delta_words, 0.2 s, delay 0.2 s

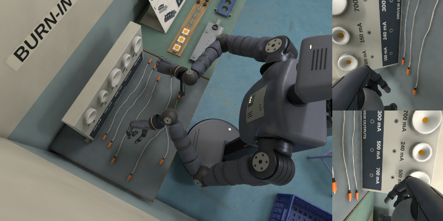R 42 961 604, -8 60 79, -99 -12 0, 12, tips 15 28 124, 15 65 125, 6 43 74, -10 40 66, -22 39 60. L -97 962 195, -41 61 -67, 82 -6 -56, 13, tips 15 -27 124, 15 -66 125, 6 -44 75, -10 -40 66, -21 -39 60. Base. Camera 1105, 6 94 33, 100 -6 0

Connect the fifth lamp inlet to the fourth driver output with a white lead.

R left 19 down 39 away 34 tipaway 1 cw 12 tipleft 7 close 1t500500500i500500500m500500500r500500499l500500500 L left 63 down 40 away 17 tipaway 2 ccw 5 tipleft 3t500500500i500499500m500500500r500500500l500500500 B500500500
